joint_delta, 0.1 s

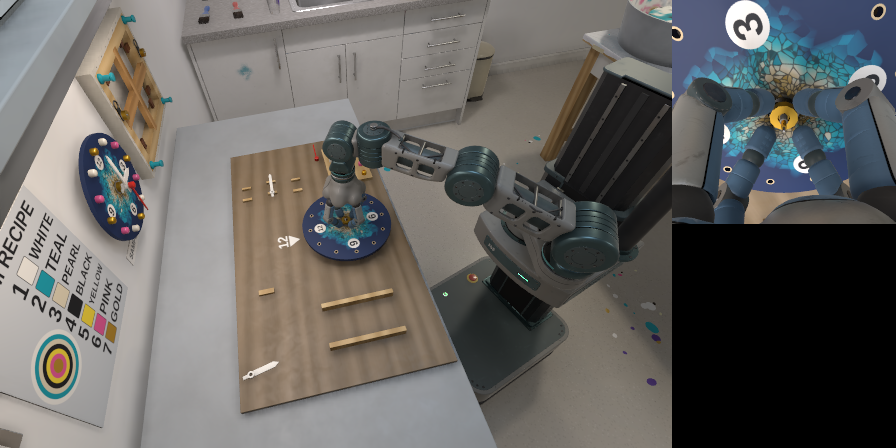R joints -58 111 61 31 -7 88 -144, 480 -275 66, 0 1 -100, -15 99 1, 29, tips 0 -24 157, 24 0 157, 0 24 158, -24 0 158. Torso joints 546. Base. Camera 786 300 839, -27 -57 -77, -87 50 -6

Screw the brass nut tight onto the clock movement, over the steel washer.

R497512517471441513411494t500505500i495500500m500495500r505500500 B500500500
